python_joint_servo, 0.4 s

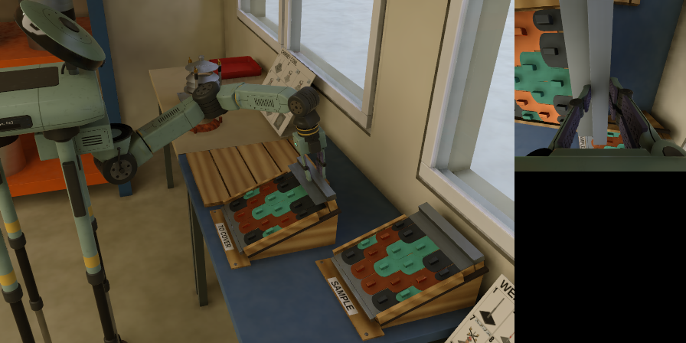R joints -13 114 86 72 78 95 -148, 794 -261 167, 19 -1 -98, 98 -5 19, 27. Torso joints 575. Base. Camera 182 -1439 942, 29 81 -50, 94 -34 0
arm.servo_j([-0.219, 1.992, 1.504, 1.252, 1.354, 1.656, -2.577])
arm.gripper.move(0.027)
torso.move(0.575)
base.move(0.000, 0.000, 0.000)

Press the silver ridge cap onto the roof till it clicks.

arm.servo_j([-0.267, 1.976, 1.468, 1.373, 1.442, 1.612, -2.650])
arm.gripper.move(0.000)
torso.move(0.574)
